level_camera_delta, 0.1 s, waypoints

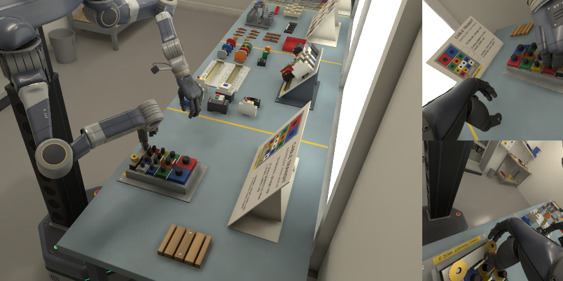R -199 875 1039, 0 100 0, -26 0 97, 29, tips 15 25 124, 24 69 125, 7 69 126, -10 41 65, -21 39 59. L -50 830 1184, -1 100 -1, -65 0 76, 36, tips 14 -22 124, 24 -72 126, 6 -72 126, -10 -40 66, -21 -39 59. Base. Camera 960, 3 63 77, 100 -5 0

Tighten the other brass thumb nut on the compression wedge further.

R500500501500490500501t500500500i500499500m500500500r500499500l500500500 L500500500501498500501t500500500i500500500m500500500r500500499l500500499 B500500500
